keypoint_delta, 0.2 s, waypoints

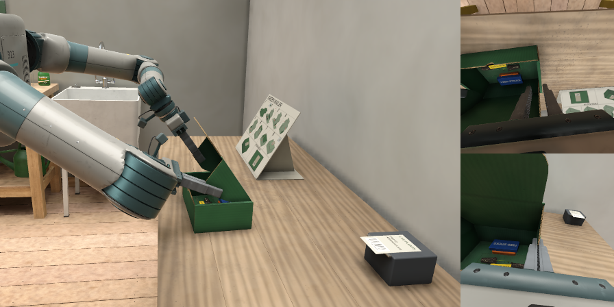R -18 425 1000, 90 38 20, 21 2 -98, 2. L -83 399 1220, 55 82 13, -26 2 96, 30. Base. Camera 542, 1 30 95, 100 -5 0

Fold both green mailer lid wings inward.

R499501500502500496500500505 L499497500499500499499500499 B500500500
